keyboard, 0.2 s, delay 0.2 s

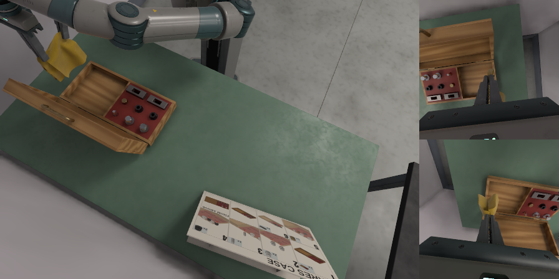R -499 658 628, -21 88 -43, 89 0 -45, 3. L -548 656 528, -6 99 -13, -89 0 46, 4. Base. Camera 900, 4 94 33, 100 -4 0

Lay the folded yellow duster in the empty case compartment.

R> d3 f25 s2 x3 L> d1 f25 s3 x4
